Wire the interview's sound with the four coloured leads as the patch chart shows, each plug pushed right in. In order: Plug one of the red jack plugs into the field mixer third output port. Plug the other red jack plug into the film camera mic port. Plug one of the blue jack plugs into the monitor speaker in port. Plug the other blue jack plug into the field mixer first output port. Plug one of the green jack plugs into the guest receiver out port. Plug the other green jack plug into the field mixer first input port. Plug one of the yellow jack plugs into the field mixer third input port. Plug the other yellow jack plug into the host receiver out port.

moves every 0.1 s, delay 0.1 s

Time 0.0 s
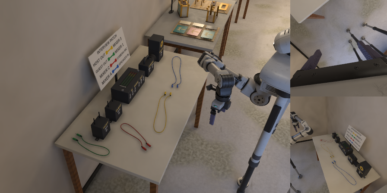C540 R591750507500600499564501577110e587721593

hold
B503498502
B510493507
B521487515
B532480522
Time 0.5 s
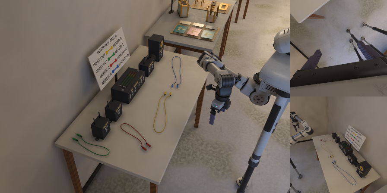C540 R590750508500600499563501577110e586721594

B542474529
B550470534
B555467538
B558465539
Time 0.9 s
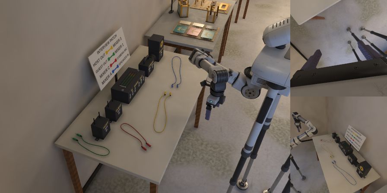C540 R585750518500600499557501582110e575721602

B559465540
B557466539
B553468537
B547471533
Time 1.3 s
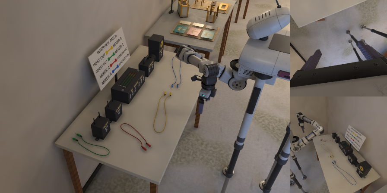C540 R575750531500600499546501589110e553721614

B540476528
B531481521
B520487514
B509494506
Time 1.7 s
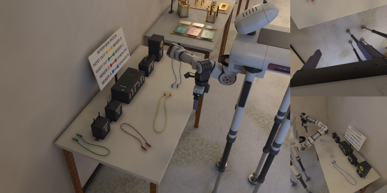C540 R570750537500600499540501592110e544721618

hold
hold
hold
hold
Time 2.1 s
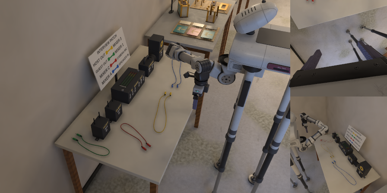C540 R570750537500600499540501592110e542721619

hold
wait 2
R501500500500500499500
R502501499499500498500
R505503497498501495500e499503502
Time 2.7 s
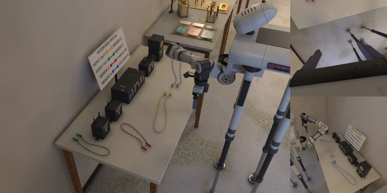C540 R570750538500600499540501592110e542721619

R508505495497501492500e499504504
R511506493496502488500e499505505
R513505491495503485500e498508506
R515504489494504482500e497511507
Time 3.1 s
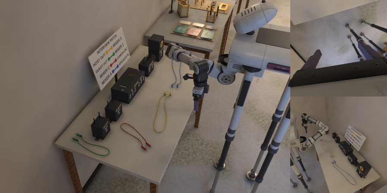C540 R573752536511599495541500591110e541722621

R517502486493505480500e497512509
R519499484492507477500e497513510
R518495481490509474500e497516512
R516489478489511471500e497518514
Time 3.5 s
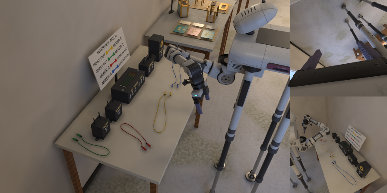C540 R580753531537592485547496588110e540727624

R511483476489514469500e497520514
R505477473489517467500e498520515
R496473471489519464500e499522518
R484468469488522463500e499526517
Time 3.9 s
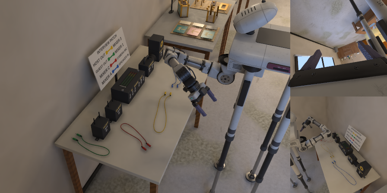C540 R585746521567565463559485579110e539734629

R469466469489526461500e500527518
R454467471491528460500e502526520
R437472474492531459500e503527519
R420480478494533458500e504529520
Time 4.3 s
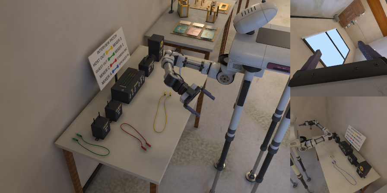C540 R574733509571518432568459561110e539744636

R406493485496535457500
R395510494499537456500e507530520
R388529504502538455500e508526518
R388548511505538456500e508522516
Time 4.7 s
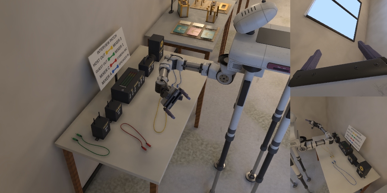C540 R537729502530481406554423533110e541756643

R396564514509536459500
R411573513514532465500
R430574510518526472500e497499494
R448571508521520477500e494493488
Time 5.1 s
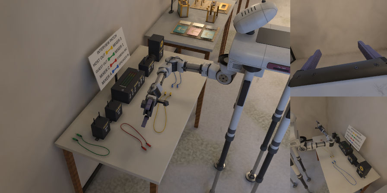C540 R491756507468497405506400501110e543763646

R462569509523515479500e493488486
R473567512524512479500e493486485
R484565516524510478500e493488483
R494560519523508477500e494487485
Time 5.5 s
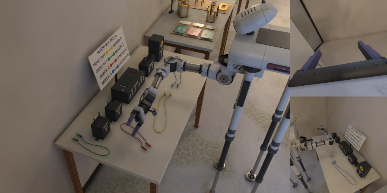C540 R477782510455533417478406475110e540759642

R503555521522505477500e494487486
R510550521520503477500
R516539520518501477500
R522534519516499477500
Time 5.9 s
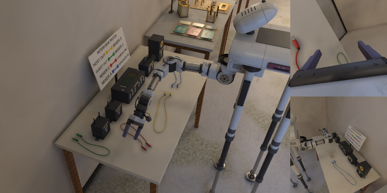C540 R477805518466569436448430451110e538755636

R524525517514498478500
R526518515512497480500
R526511513510496481500
R525506511508496482500
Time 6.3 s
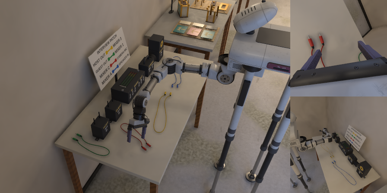C540 R487816526492587452432460438110e537756632

R523501509506497483500
R521498507504498484500
R518496506503498485500
R515496505502499487500
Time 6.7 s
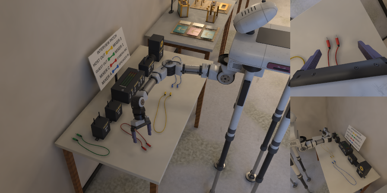C540 R497817530516590460428483432110e536758629

R512495504502500490500
R509495503501501492500
R506495502501501493500
R504497502501500495500
